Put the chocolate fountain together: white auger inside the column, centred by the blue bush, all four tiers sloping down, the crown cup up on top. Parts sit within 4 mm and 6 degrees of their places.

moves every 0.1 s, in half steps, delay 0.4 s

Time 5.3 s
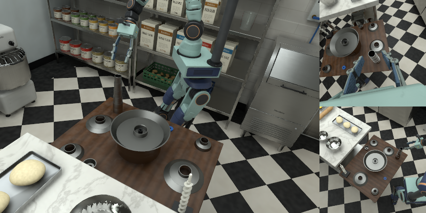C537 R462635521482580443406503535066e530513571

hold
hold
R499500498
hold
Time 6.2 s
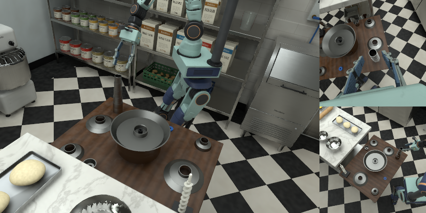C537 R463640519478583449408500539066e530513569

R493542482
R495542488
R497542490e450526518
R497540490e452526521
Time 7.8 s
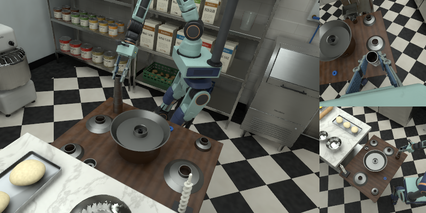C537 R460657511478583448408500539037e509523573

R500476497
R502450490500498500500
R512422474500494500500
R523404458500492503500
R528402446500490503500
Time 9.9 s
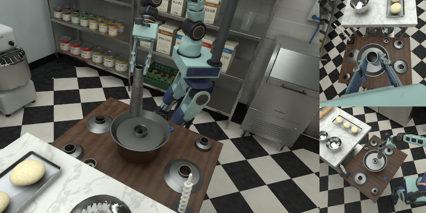C537 R492611452493583445401500512037e541511555

R500510503
R500502503
hold
hold
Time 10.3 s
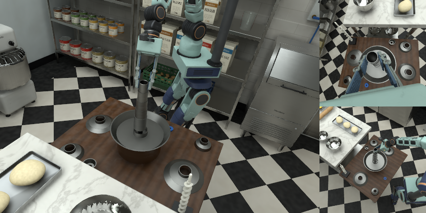C537 R497620442495583445401500510037e533514547

hold
R501496502
hold
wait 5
R503496503
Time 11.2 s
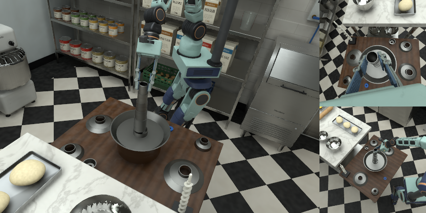C537 R497622442495583445401501510037e532515546

R505498506
R508502506
R508504506501500502500
R503504503
R501506502
R501506502
R501506502
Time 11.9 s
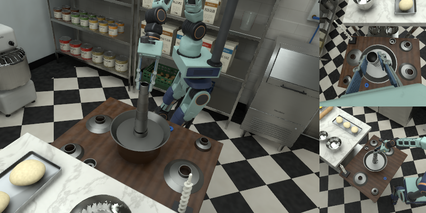C537 R498623443495583445401500510037e532515547

R501506502
R501508502
R500508503
R501506502
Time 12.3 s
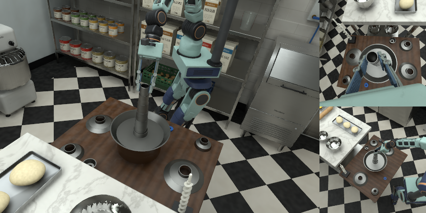C537 R499625443494583445401500510037e532515546

R500506500
R500506500
R500506503
R500506503
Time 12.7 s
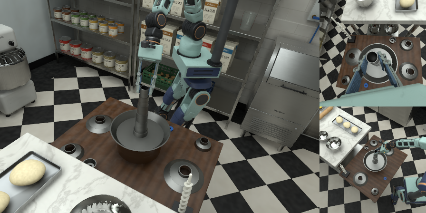C537 R499627443494583445401500510037e531516545

R501506502
hold
R501500502
hold
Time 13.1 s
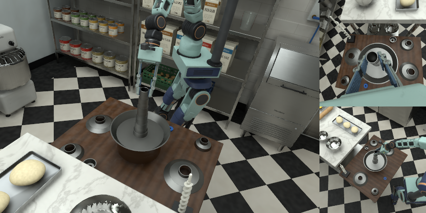C537 R499629443494583445401500510037e529516544

hold
R500496500
hold
hold
hold
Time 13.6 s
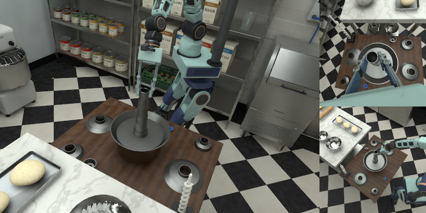C537 R499630443494583445401500510037e529517544

R500500500500500500524
R501502502
hold
hold
hold
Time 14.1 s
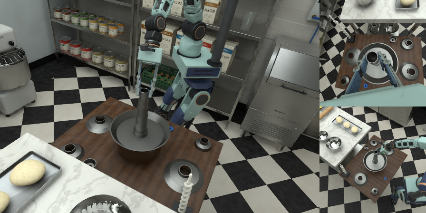C537 R499630443494584445401500510037e529517544

hold
hold
hold
hold
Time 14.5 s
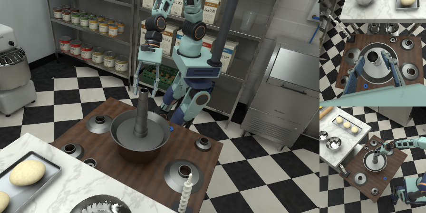C537 R499630443494584445401500510061e529517544

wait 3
R499482511
R504458520500498500478
R516434510499496498500
R529422484497494497500
R537428454497492497500
R542448432496490498500
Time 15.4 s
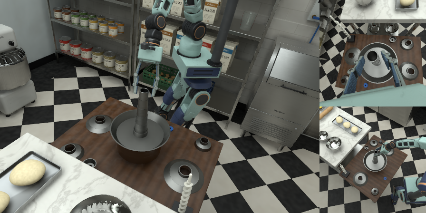C537 R499628445494584445400500510061e530516545

R544472418496490498500
R545490409495490497500
R544506405495490497500
R544514405495490497500
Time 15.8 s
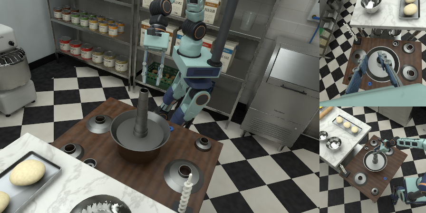C537 R505612439498583444400501505039e537513549

R542520406496492498500
R540524407494492499500e479540430
R540528410494492499500
R539530411496494498500
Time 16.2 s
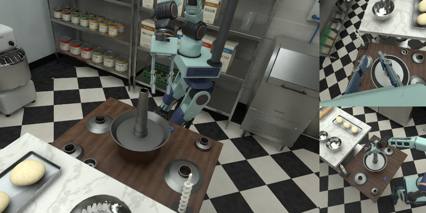C537 R514610422504581442400503498039e533517539

R540532410496494498500
R540534407496494498500
R536534411494496499500
R539536411494496499500
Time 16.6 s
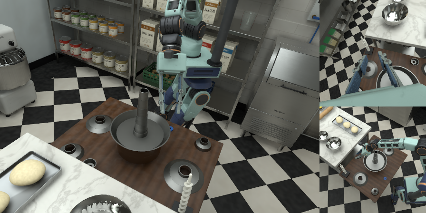C537 R524616399509580440401505491039e529526523

R535538414
R534538418497498500500
R526532437497498500500
R515524462497498500500
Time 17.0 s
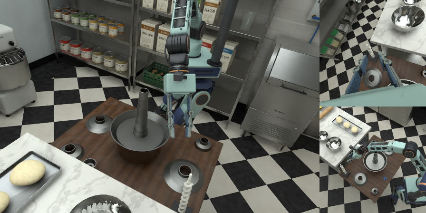C537 R532623379513578439401506486039e530538506

R506514479
R502506490
R502502496
hold
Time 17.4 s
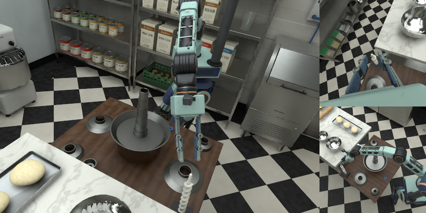C537 R538630365514578439401506485039e535554492

hold
hold
hold
R505520493500500500488
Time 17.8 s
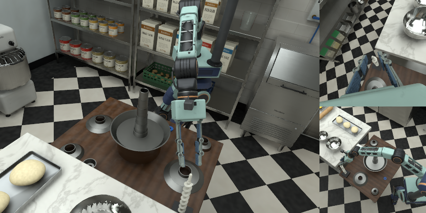C537 R539632362515577438401506484039e536558490

R511538488
R511550488
R508546491
R505544493
R505536493
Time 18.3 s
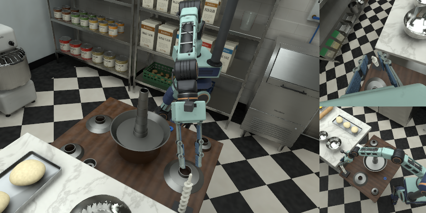C537 R540635361515577438401506484035e536559489

R502520496e493514498
R500506500
hold
R501500502500500500472
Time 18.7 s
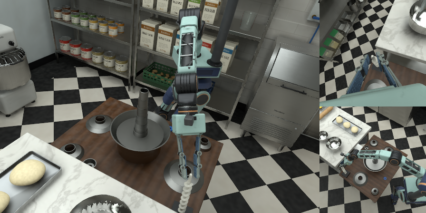C537 R542644359515577438401506484027e537565486

hold
hold
hold
hold
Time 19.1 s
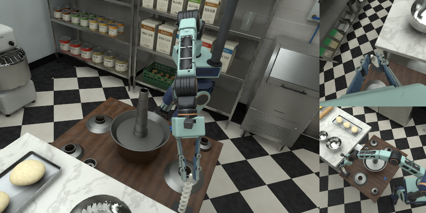C537 R542647358515577438401506484027e536567485

hold
hold
hold
R499482498
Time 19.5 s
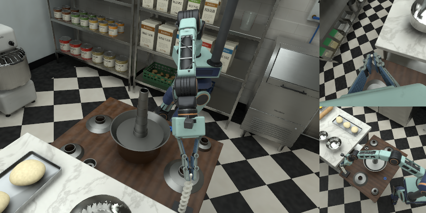C537 R542647358515577438401506484009e536567485

R496466498
R496454501
R495450507500502500500
R485438523
R476426540500504500500
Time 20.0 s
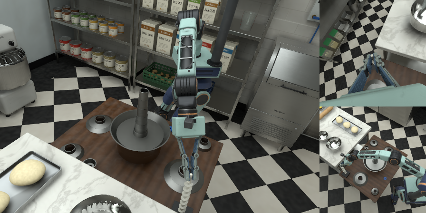C537 R542646358515577438401506484009e536567485

R471418553500504500500
R469416557500504500500
R467414558500506500500
R469416559501506502500
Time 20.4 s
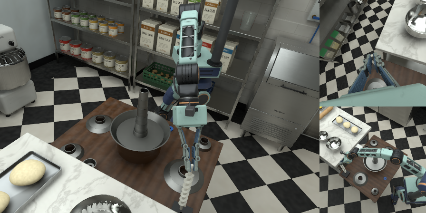C537 R540634360514577438401506485009e536559489

R470418558501506502500
R467416558500506503500
R467414561500506503500
R467416561501506502500e501454564
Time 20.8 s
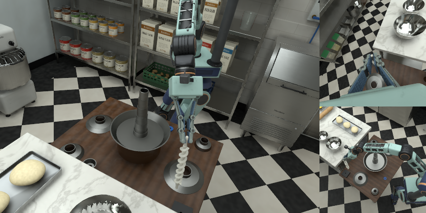C537 R533616373511576436401506489009e534541502

R469418559500506500500
R467418558500506500500
R469418559501506502500
R469420559501506502500
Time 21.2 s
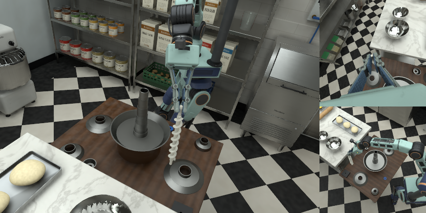C537 R528600384507576436400504493009e536528516

R467418564500506503500
R466418566500506503500
R465422568500506500500
R465430568500506500500
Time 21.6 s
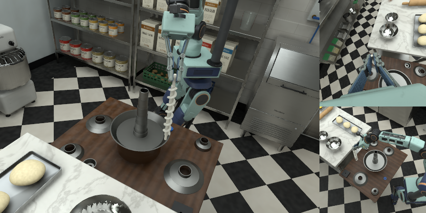C537 R520579400503576436400503498009e537519529

R462438573500506503500
R461448581500506503500
R457470590
R457498590500504500500
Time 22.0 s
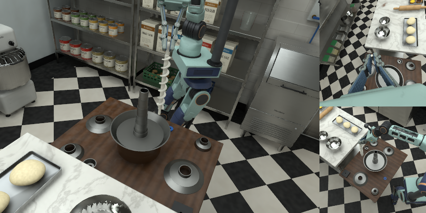C537 R513562414499576435400502503009e542514542

R464532573501504502500
R475556554503504500500
R486558527
R495544509
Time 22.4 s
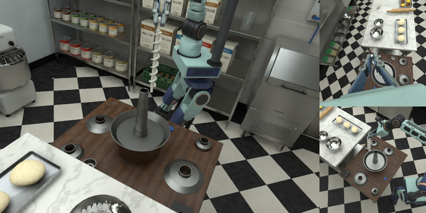C537 R504551432496576435400500507009e548510554

R500526500
R502512499
R502506499
R500502500
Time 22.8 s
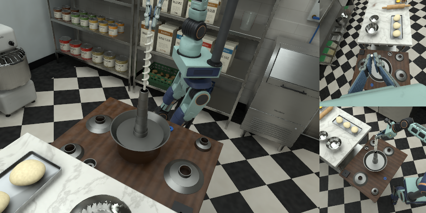C537 R499561444494576435400500510009e553509561

hold
hold
hold
R500512500
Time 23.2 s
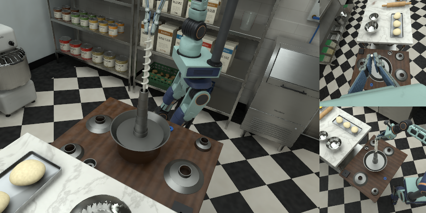C537 R499565444494576436400500510009e553509561

R501526502
R501532502
R501532502
R500532500
R500534500
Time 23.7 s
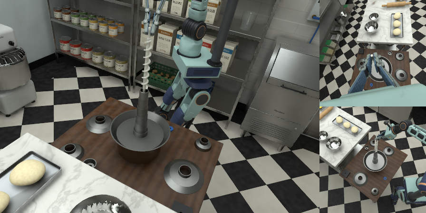C537 R498566444494576436400500510009e553509561

R501548502
R501562502
R500574500
R500580500
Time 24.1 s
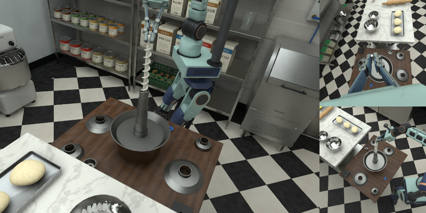C537 R499572445494576435400500510009e553509560

R498584501
R500582503
R501582502
R501580502
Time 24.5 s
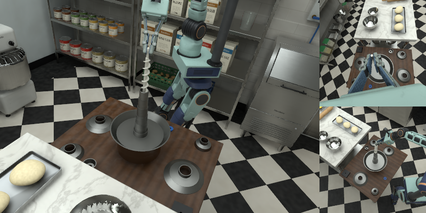C537 R499586444494576435400500510009e551509559

R500570503
R500554503
R501538502
R501528502
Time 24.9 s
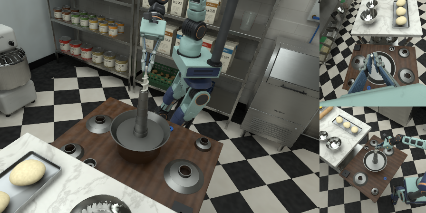C537 R499604444494576435400500510009e545510554

R500520500
R498516501
R501512502
R501506502
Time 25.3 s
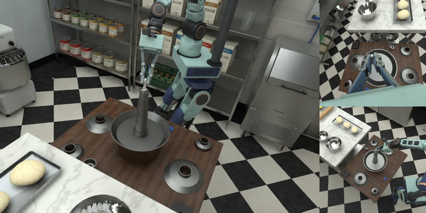C537 R499617444494576435400500510009e539512550

R501502502
R500502500
hold
hold
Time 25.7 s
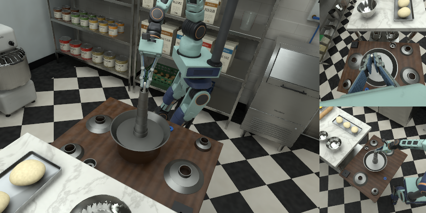C537 R499621444494576435400500510009e537513549

hold
R501500502501500502531
hold
R500500500500500500500
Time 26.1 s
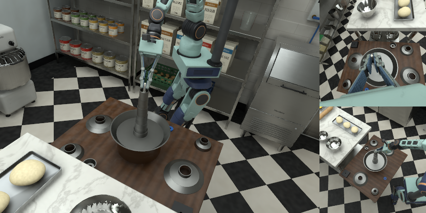C537 R499621444494576435400500510009e537513548

hold
hold
hold
hold
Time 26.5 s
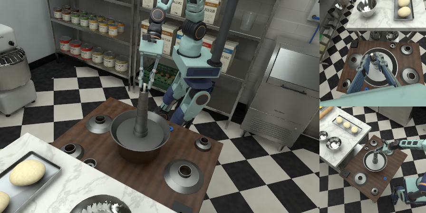C537 R499621445494576436400500510029e537513548

hold
hold
R501484517500498500500
R506474536500496500500
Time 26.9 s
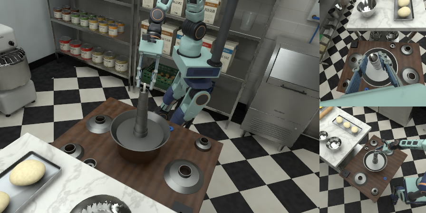C537 R499621444494576435400500510040e537513548

R514498561500486500500
R521534576503474500500
R525554581504468499500
R528560581506464501525
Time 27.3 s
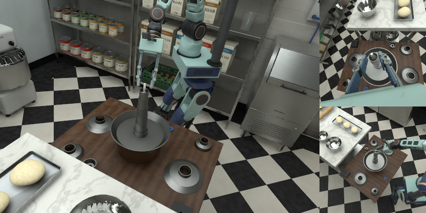C537 R499619447494576435400500509040e538512549

R528564575504464502500
R527566574503466500500
R528572572504468499500
R529574567506470501500
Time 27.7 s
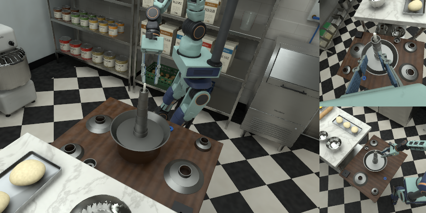C537 R504627463506577437401499489040e540511555

R533582556506472501500
R534586545504476502500
R537590532504478502500
R539592520503480500500e417554468
